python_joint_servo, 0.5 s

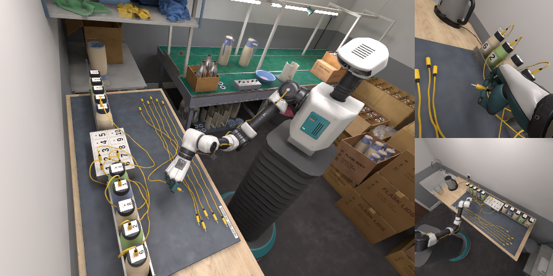R joints 32 11 89 27 -74 -22, 626 -250 106, 22 5 -97, 89 39 22, 0, tips 18 36 106, 19 57 108, 7 45 62, -11 43 55, -22 42 50. Torso joints 427. Base. Camera 984 55 870, -62 -39 -68, -68 71 21
arm.servo_j([0.566, 0.191, 1.547, 0.479, -1.284, -0.385])
arm.gripper.move(0.000)
arm.move_thumb(0.018, 0.036, 0.106)
arm.move_index(0.019, 0.057, 0.108)
arm.move_middle(0.007, 0.045, 0.062)
arm.move_ring(-0.011, 0.043, 0.055)
arm.move_little(-0.022, 0.042, 0.050)
torso.move(0.427)
base.move(0.000, 0.000, 0.000)

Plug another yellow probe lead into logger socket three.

arm.servo_j([0.449, 0.198, 1.749, 0.343, -1.174, -0.788])
arm.move_thumb(0.019, 0.042, 0.104)
arm.move_index(0.020, 0.052, 0.105)
